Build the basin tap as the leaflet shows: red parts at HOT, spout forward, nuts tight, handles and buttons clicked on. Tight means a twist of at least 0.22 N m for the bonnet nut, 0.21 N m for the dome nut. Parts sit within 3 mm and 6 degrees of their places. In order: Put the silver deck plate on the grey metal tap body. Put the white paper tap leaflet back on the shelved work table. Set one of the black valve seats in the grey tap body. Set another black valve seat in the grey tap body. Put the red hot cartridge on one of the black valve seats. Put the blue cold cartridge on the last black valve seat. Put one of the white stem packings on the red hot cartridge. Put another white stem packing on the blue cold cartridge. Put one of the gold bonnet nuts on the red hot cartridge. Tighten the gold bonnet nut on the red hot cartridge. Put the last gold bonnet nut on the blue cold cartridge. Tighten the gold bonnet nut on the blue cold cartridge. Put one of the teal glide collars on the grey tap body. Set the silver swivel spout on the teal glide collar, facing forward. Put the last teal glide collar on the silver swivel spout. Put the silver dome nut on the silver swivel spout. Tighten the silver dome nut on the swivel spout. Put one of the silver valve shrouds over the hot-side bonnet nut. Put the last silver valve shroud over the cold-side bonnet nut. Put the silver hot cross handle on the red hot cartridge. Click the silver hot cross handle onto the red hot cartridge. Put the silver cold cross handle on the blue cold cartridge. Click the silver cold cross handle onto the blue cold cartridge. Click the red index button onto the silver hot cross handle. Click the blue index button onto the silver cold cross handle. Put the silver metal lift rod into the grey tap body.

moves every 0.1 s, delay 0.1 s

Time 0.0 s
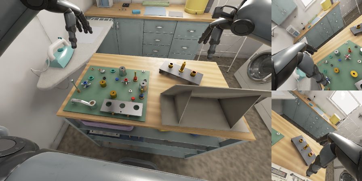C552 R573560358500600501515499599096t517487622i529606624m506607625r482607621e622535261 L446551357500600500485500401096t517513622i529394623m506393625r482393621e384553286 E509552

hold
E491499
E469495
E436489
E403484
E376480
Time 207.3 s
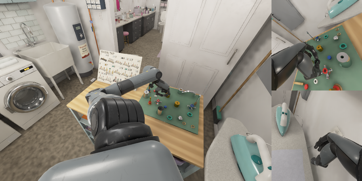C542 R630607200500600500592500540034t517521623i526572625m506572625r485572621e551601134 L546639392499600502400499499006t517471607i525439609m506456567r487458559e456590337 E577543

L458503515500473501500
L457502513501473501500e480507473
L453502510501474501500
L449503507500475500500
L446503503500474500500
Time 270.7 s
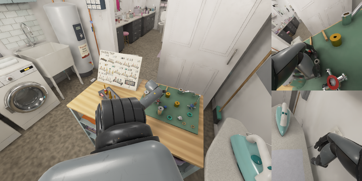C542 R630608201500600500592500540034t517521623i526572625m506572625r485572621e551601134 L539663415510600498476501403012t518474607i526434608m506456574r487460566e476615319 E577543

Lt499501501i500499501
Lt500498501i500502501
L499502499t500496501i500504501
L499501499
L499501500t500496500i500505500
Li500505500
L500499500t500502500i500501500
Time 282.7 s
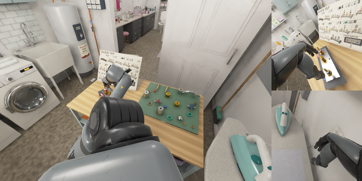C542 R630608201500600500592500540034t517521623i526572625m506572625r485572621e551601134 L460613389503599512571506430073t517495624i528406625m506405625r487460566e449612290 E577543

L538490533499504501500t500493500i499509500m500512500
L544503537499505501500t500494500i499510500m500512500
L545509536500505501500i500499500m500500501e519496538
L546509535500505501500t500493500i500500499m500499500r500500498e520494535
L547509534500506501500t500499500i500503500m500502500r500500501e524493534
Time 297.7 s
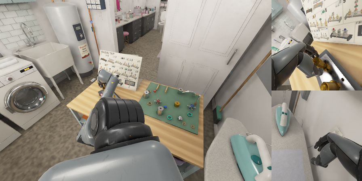C542 R630608200500600500592500540034t517521623i526572625m506572625r485572621e550601134 L436640416496600502556504417043t517483623i526423625m506423625r487460566e453611308 E577543

L499498502500462502500
L500498501500478501500
L500499500500491501500
hold
hold
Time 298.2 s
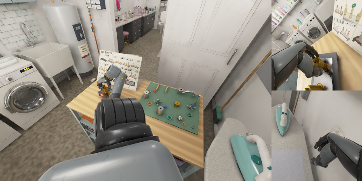C542 R630608200500600500592500540034t517521623i526572625m506572625r485572621e550601134 L435640417495600501596505471043t517483623i526423625m506423625r487460567e465611320 E577543

Lt500499500i500501500m500502500
Lt500495500i500505500m500505500
L500500500500499500500
Li500505500m500505500
Lt500496500i500505500m500505500
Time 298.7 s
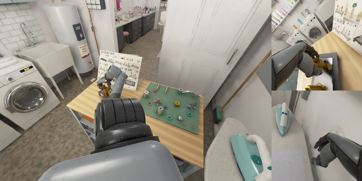C542 R630608200500600500592500540034t517521623i526572625m506572625r485572621e550601134 L435640417494600501596506472036t517480623i526427625m506427625r487460567e465611320 E577543

Li500504500m500505500
Lt500496500i500502500m500499500
Lt500498500m500502499
Lt501491498i500504499m500505498r500500498
L500500500500503500500t501487497i500506498m500508497r500500497
L500500500500514500500t501490498i500505499m500506498
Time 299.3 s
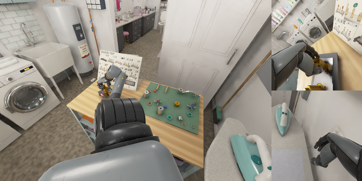C542 R630608200500600500592500540034t517521623i526572625m506572625r485572621e550601134 L435640417494600501596506472031t517477624i526430625m506429625r487459566e465611320 E577543

L500500500500527500500t500490498i500506499m500507498r500500497
L500500499500541500500r500500497
L500500499500551500500t501489498e463496465
L500500499500555499500t501487497i499507498m500508498r500500497
L500500499500556499500t501485497
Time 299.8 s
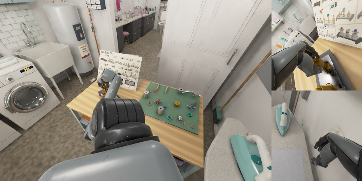C542 R630608201500600500592500540034t517521623i526572625m506572625r485572621e550601134 L435640417493600502564506424029t517476623i526431625m506430624r487459562e454611308 E577543

L499500499500556499500i499508498r500500497
L499500498500556499500r500499497
L499500498500554499500
L499500498500552499500
L499500499499552499500m500509497r500499499
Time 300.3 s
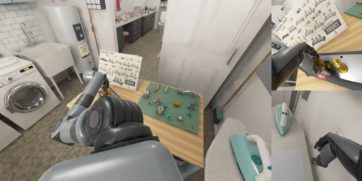C542 R630608200500600500592500540034t517521623i526572625m506572625r485572621e551601134 L436640416495600505467503406029t517476624i526431624m506430625r487459557e434595303 E577543

L499500499499553499500
L499500499500547499500
L500500499500538499500
L500499499499524500500
L500499499499510500500
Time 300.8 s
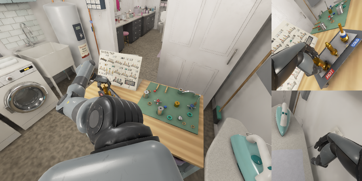C542 R630608200500600500592500540034t517521623i526572625m506572625r485572621e551601134 L435641416498600505406500465028t517476624i526431624m506431625r486458557e436582324 E577543

hold
hold
L500500499500499500500t501490498i500505499m500505499
L500500499500497500500t501498500i500501500m500501500
L500499499500487500500t500501500i500499500m500499500
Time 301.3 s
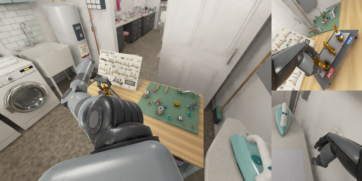C542 R630608200500600500592500540034t517521623i526572625m506572625r485572621e551601134 L435641416499600505404500472029t516476624i525431624m506430625r486458556e438581328 E577543

L500500499500474501500t500501500i500498500m500499500
L500501500500460501500t501502500i500498500m500498500
L501501500500449500500t501502500i500498500m500498500e492528451
L502500500501446499500t501506500i501494500m500494500r500501502e505535456
L503499501502445500500t500504500i501494500m500495499r500501505e514536466
